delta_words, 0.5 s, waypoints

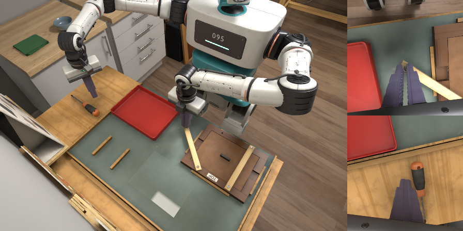R -356 699 631, -1 100 -1, -84 -1 -54, 0. L 31 742 502, 1 100 0, 81 0 -58, 8. Base. Camera 798, -2 81 59, 100 2 0

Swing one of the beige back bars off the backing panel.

R right 62 up 21 near 8 cw 18 L left 79 near 40 tipleft 1 close 3 B500500500
